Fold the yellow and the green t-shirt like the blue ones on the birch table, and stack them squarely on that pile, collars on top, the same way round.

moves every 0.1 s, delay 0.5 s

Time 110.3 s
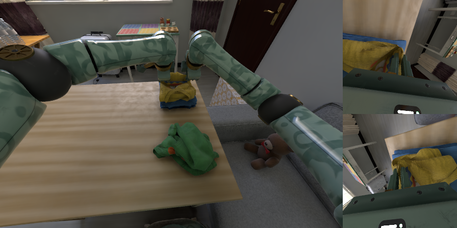C548 R522578380494581558509559419008e576558304 L491578377494581558491442581008e442527296 E494549

R499507507502500500500 L499506508
R500504504 L500504504
hold
R500504502
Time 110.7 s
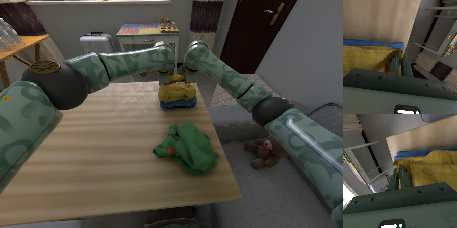C548 R521586388493578563508563423008e573561304 L490586385493578562492437578008e447535296 E494549

hold
hold
hold
hold
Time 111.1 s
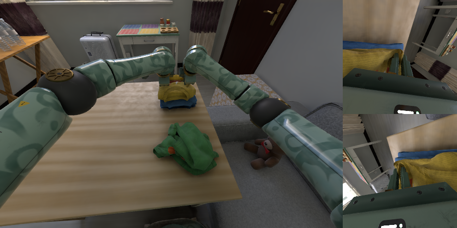C548 R520587391493576564508565424008e571562305 L490588388493577564492436576009e449537296 E494549

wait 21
R500500502500500500527 L499498503500500500527
R500497504 L499495504
R500496505 L499495504501500500500
R500500503500500500500 L500498503501500501500
R500498504501500500500 L499496504501500501500
R500498506502500501500 L499496506502500500500
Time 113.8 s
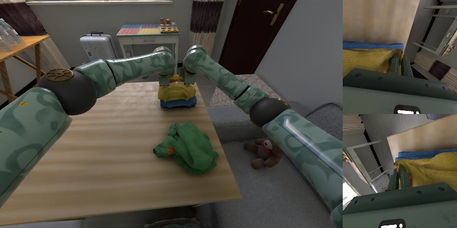C548 R520587391493576564508565424008e571561304 L490588387493577564492436576009e449537296 E494549

R499497508504500501500 L499495508504500500500
R499497510506500501500 L500496509506500501500
R499497512508500501500 L499496511508500501500
R499497512509500501500 L499497512509500501500
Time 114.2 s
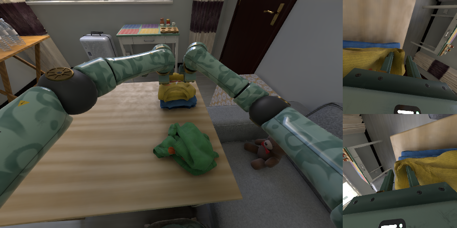C548 R520585392493576565508565425034e570560305 L489585389493576565492435575035e450536296 E494549

R498496511509500501500 L499497511509500501500
R499496509508500501500 L500496509507500501500
R499494504 L500493505505500500500e501496500
R500491500 L500491500
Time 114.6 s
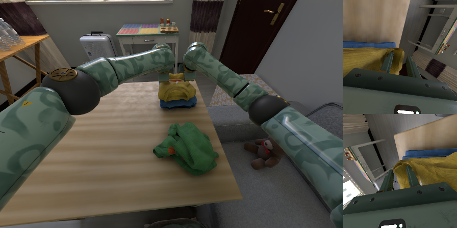C548 R520584395492572569508569428035e570560305 L489584392493572569492431572036e452536296 E494549

R500485497 L499485496500500500500
R501481494499500500500 L500481493498500500500
R501477491498500499500 L501478492498500500500
R501476490497500499500 L501477490497500500500
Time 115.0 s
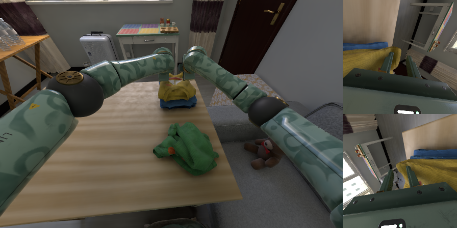C548 R519583400491564577507577437035e570561304 L489583397492564577493423563036e453538295 E494549

R501478489497500500500 L501478489497500500500
R502480488496500500500 L501480488496500499500
R502483485495500499500 L501483485495500499500
R501484482494500499500 L502484483494500499500
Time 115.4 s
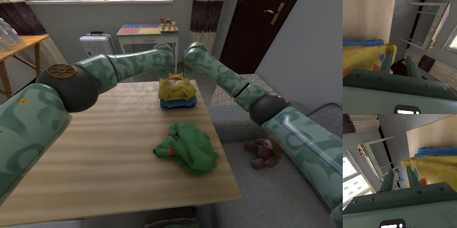C548 R520576399491563577507577437035e571558305 L489576396492563577493423563036e450532295 E494549

R502484480494500499500 L502485480493500499500e493482497
R502485478493500499500 L503485478492500499500e493482496
R502486476491500499500 L502486476492500500500
R502487475490500499500 L502488475491500499500
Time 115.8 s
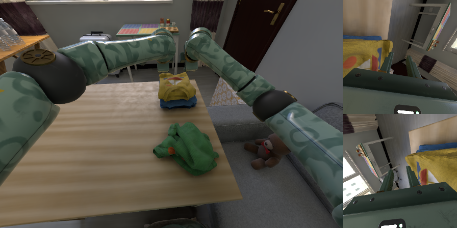C548 R520568395492566574507575434035e572555306 L489568392492566574493425566036e447527295 E494549

R502487475491500499500 L502488475490500499500
R503489476491500499500 L502490476491500499500
R502493485494500499500 L502493484494500500500
R501498494
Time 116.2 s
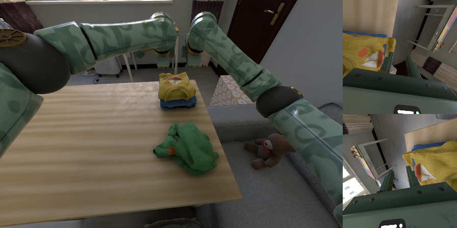C548 R521562386493574567508567427035e573551306 L490561383493574567492433574036e443519294 E494549

hold
hold
R501500498499502501520 L498500498500498498520
R503501498499504502500 L496501497499496497500
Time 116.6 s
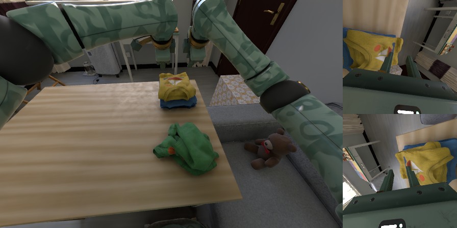C548 R522557377494581558509559419035e574548307 L491557374494581558492442581036e441515293 E494549

R506502498498506503500 L494502497499494496500
R507503498498507504500 L493503497499493495500
R507503498497508505500 L492503496499492495500
R507504497497509506500 L492504496498491494500
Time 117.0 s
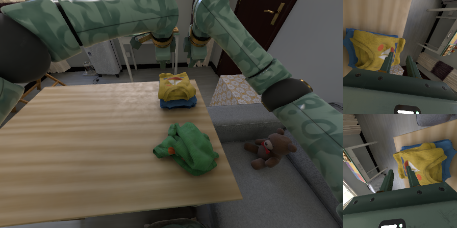C548 R522557376494582556509557418035e574548307 L491557372494583556492444582036e441515293 E494549

R509504497496510506500 L492504496498490493500
R510505497496511507500 L491505495498489493500
R509505497496513507500 L491506494497488492500
R508506496496513508500 L492506495497487491500
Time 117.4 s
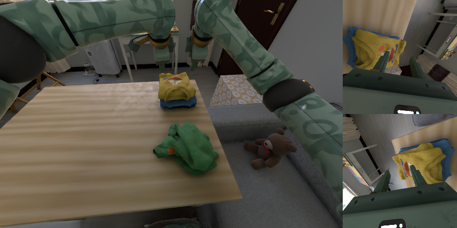C548 R524558375495583555500555416055e575548306 L489558372494583555482445582056e439515293 E494549

R508506496496514508500 L492506495497486491500
R508507496495515508500 L493507495497485491500
R507507496495515509500 L494507495497485490500
R506507497495515509500 L495508495497484490500e494499498
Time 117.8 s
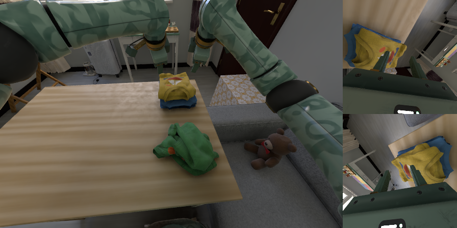C548 R528560374495586551483550415055e578548306 L486560370494585552466450579056e435515293 E494549

R504508497495516509500 L496508496497484490500e496499499
R503508497494516509500 L498508496497484490500e498500500
R501509497494517509500 L499509497497484490500
R499509497495517508500 L501509497496483491500
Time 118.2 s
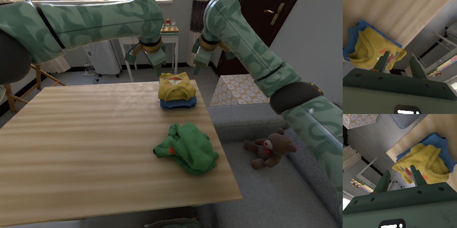C548 R531563373495588547461541418055e580549305 L482563368495588547444459572056e432515292 E494549

R498509497495517507500 L502509497496483492500
R498509497494517506500 L503508498496483492500
R497508497494516506500 L504508498497484492500
R497508497495516506500 L504508498497484493500
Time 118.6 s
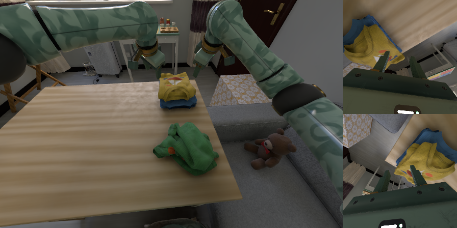C548 R533567372492591541435527429055e582550305 L481567366498591542422473556056e430516292 E494549

R496508497496515506500 L505509498497485493500
R495508497496514506500 L506508499497486494500
R494508498496513505500 L507508499497487494500
R495507498496513505500 L507507499497487494500
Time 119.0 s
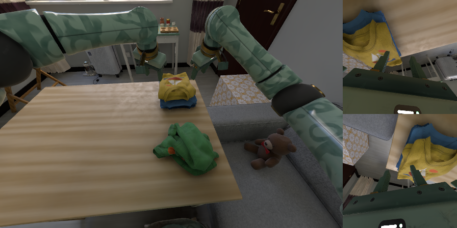C548 R532571371493593536419516443055e582550305 L481571366500593537409484538056e432517293 E494549

R495506498496512504500 L507506499497489494500
R494505498496510504500 L506505500498490495500
R494505498497509504500 L506505500498491496500
R495504498498508503500 L505505499498492497500
